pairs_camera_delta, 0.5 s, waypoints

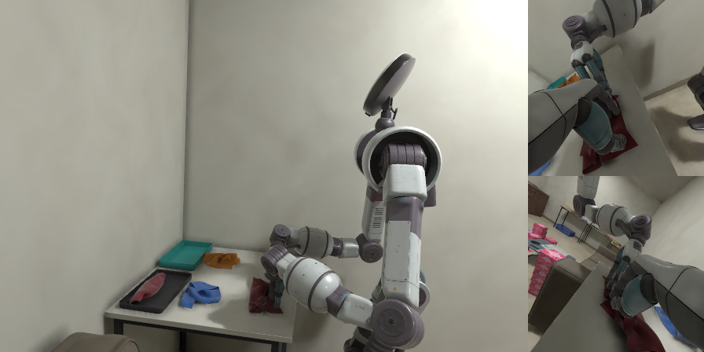R 55 455 1505, -12 95 -30, -11 -31 -94, 0, tips 21 54 151, 30 67 154, 6 64 152. L 49 488 1399, -6 98 18, 2 18 -98, 48, tips 21 -24 153, 30 -92 155, 6 -93 154. Base. Camera 704, 6 -99 -14

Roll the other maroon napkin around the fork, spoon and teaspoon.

R: position x=+0 y=+0 z=+0 thumb thumb_x=+2 thumb_y=+11 thumb_z=-4 index index_x=-1 index_y=-10 index_z=-4 middle middle_x=+0 middle_y=-1 middle_z=+0 | L: position x=+0 y=+6 z=+2 rotation rx=+0.1 ry=+0.0 rz=+0.1 grip=-5 thumb thumb_x=+1 thumb_y=-6 thumb_z=+0 index index_x=+0 index_y=+3 index_z=+0 middle middle_x=+0 middle_y=+2 middle_z=+0 | base forward=+0 left=+0 turn_left=+0.0
